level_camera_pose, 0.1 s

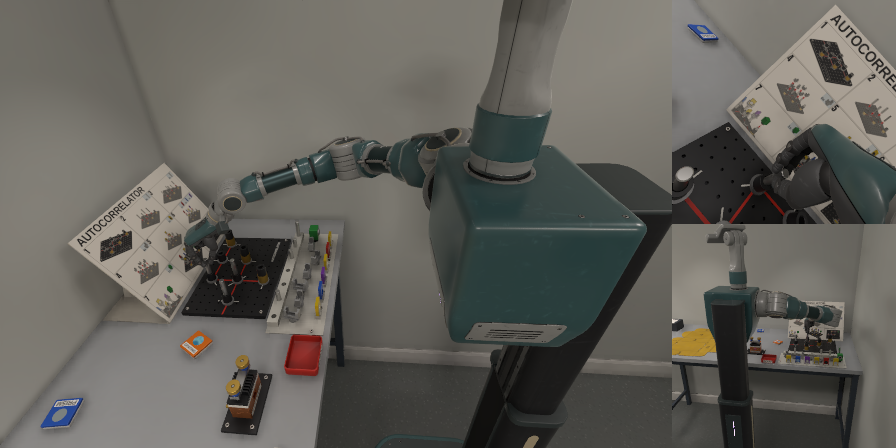R -398 614 726, -5 100 2, -98 -5 -17, 3, tips 15 37 124, 23 52 125, 6 57 125, -10 43 56, -22 42 51. Base. Camera 698, -3 57 82, 100 5 0
R401654432495600502402495483003t500500500i500500500m500500500r500500500l500500500 B500500500

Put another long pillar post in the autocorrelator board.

R400654432495600502401496484000m500499499
